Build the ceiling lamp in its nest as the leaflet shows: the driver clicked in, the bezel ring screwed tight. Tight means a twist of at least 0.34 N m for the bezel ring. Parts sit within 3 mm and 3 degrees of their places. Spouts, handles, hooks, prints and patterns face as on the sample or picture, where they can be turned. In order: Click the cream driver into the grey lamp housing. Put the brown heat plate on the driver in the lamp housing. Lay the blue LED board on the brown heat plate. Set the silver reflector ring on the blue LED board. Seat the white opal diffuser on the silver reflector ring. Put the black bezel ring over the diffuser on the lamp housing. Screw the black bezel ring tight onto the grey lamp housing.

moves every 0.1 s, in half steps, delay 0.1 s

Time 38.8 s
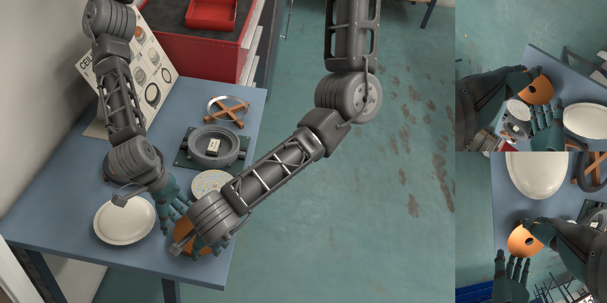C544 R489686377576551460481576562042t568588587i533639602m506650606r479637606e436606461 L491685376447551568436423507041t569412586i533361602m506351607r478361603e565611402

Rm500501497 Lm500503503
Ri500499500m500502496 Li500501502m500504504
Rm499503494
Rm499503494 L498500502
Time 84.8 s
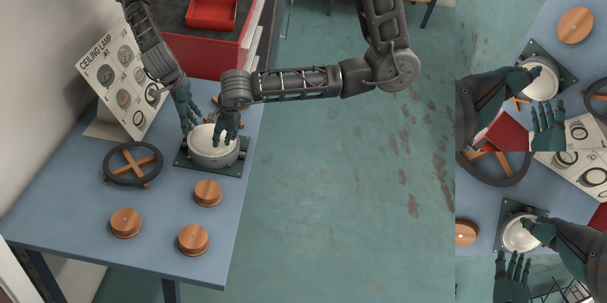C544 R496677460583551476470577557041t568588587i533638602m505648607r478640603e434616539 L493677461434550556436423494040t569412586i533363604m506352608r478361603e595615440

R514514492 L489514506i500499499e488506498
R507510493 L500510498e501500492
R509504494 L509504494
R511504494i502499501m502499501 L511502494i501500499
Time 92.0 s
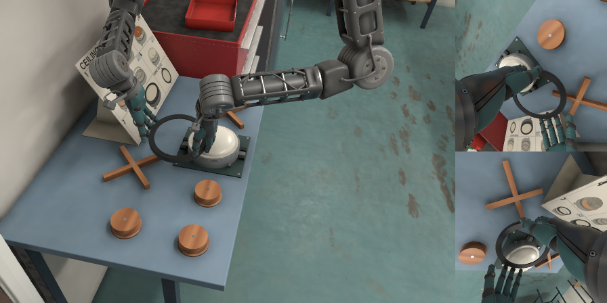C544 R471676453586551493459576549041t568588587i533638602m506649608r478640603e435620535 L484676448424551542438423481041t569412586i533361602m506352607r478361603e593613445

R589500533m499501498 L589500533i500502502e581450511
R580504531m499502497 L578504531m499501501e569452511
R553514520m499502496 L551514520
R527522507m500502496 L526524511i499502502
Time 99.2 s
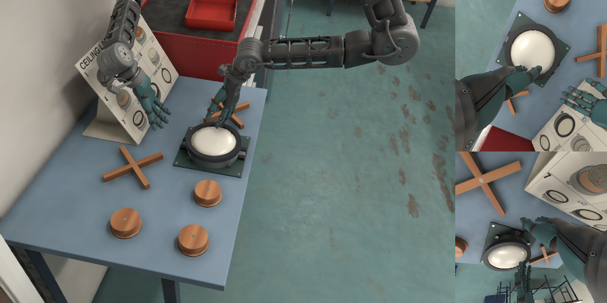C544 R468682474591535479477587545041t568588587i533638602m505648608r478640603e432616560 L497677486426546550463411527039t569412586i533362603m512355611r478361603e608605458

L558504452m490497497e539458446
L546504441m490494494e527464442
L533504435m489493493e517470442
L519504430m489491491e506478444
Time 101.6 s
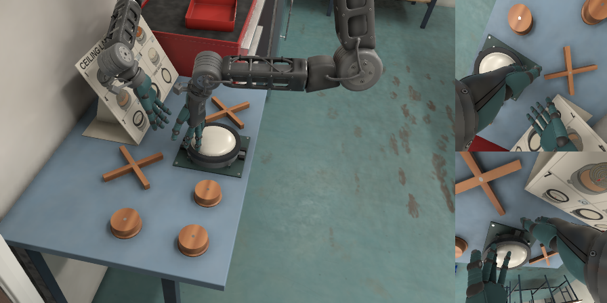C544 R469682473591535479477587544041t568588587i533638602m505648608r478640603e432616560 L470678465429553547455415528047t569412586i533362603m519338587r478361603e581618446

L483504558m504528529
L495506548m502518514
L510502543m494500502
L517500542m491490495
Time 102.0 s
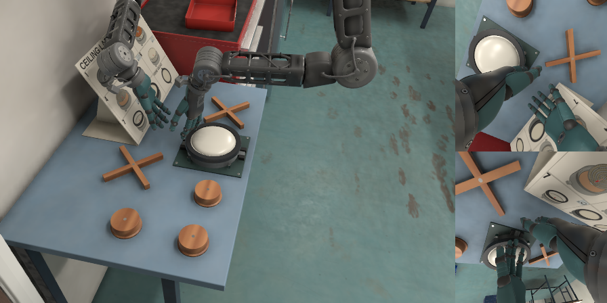C544 R468682474591535479477587545041t568588587i533638602m505648608r478640603e432616560 L469679476427547549461412526033t569412586i534362603m519366617r478361603e582619452

L519500540m491487492
L517500530m490491494
Lm491492494
Lm492492493
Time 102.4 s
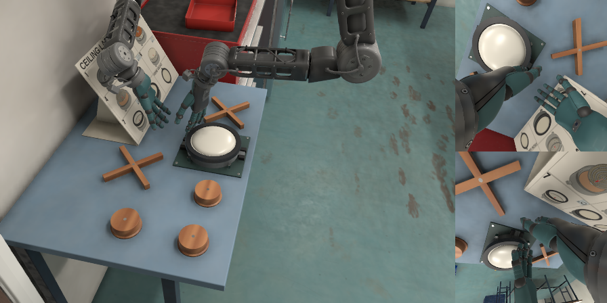C544 R468682474591535479477587545041t568588587i533638602m505648608r478640603e432616560 L471678483426545550463411525038t569412586i534362603m509357613r478361603e585618455

Lm493492492
Lm494491491
Lm494491490
Lm495491490
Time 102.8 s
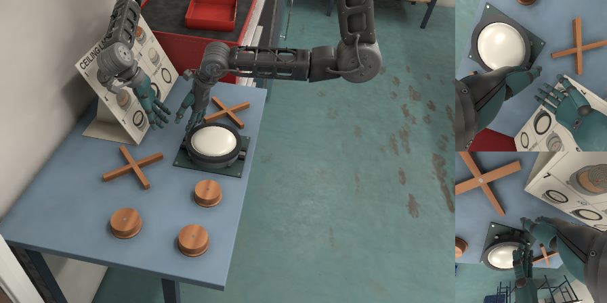C544 R468682474591535479477587545041t568588587i533638602m505648608r478640603e432616560 L471678483426544550464410525039t569412586i534362603m506355611r478361603e586618455

R504502501
Lm496490490
Lm496490489
hold
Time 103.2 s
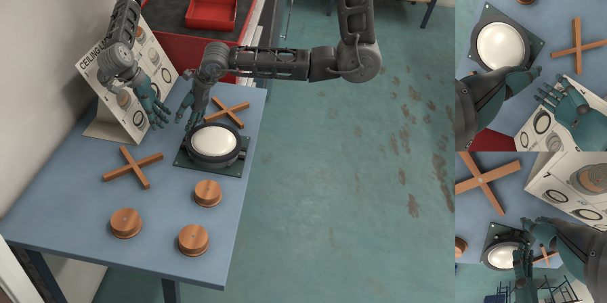C544 R468682474591535479477587545041t568588587i533638602m505648608r478640603e432616560 L471678483425544550464410525039t569412586i534362603m505354610r478361603e585618455

Lm496490489
R502498500i501506493m500507492r499506493 L509502498m497489489
R502488500i501508491m500509490r499508490 L509486494m497489488
R504478501 L512468488i500494494m497485481r499494494e507496487
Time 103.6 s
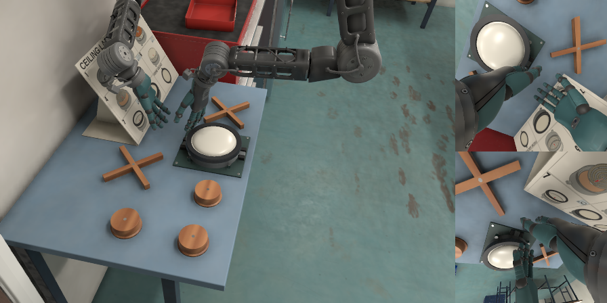C544 R468681474591535479477586545046t568588587i534644596m505654601r478645597e432616560 L471676483425544550464410525041t569412586i534362603m504351608r478361603e586618455

R504466499 L524448480i501492490m498483475r499491490e520490479
R500460498 L531430477m502496494r499493492e533484478
R498456502 L537426478m503503505e539480479
R500458502 L537428478m503505508e536478480
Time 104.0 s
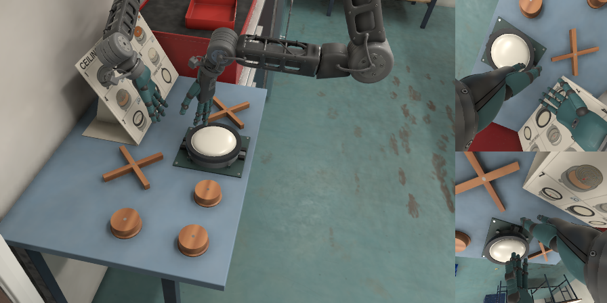C544 R468672474591535479477587545049t568588587i534646593m505657598r477648593e431615562 L477663478426545550462411525050t569412586i534355593m504341594r477352594e592615450

R500466500 L529442485e531482498
R500476498 L521458488e523488517
R498488500 L511478494e513494517
hold
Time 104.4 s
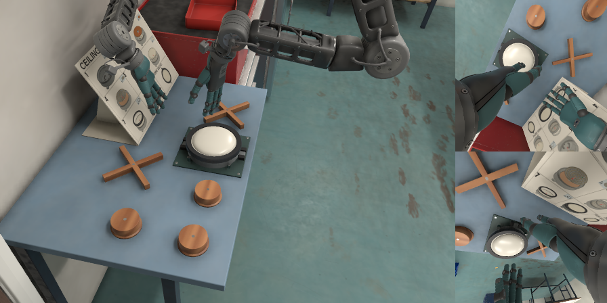C544 R468667474591535479477587545049t568588587i534646593m505657598r477648593e430615563 L482654476426545550462411525049t569412586i534354593m506343597r477352593e597612451

R500500500
hold
hold
R500500500
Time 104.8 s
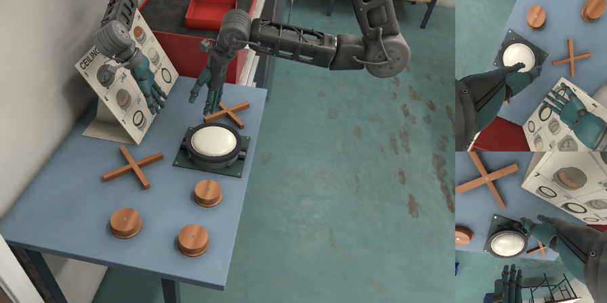C544 R468667474591535479477587545049t568588587i534646593m505657598r477648593e430615563 L482653476426545550462411525049t569412586i534354593m506343597r477352593e598612452

hold
hold
hold
hold
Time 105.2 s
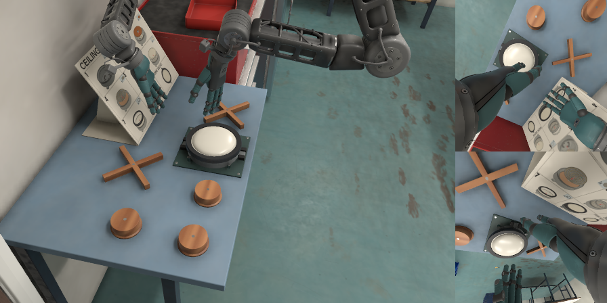C544 R468667474591535479477587545049t568588587i534646593m505657598r477648593e430615563 L482654476426545550462411525049t569412586i534354593m506343597r477352593e598612452

done
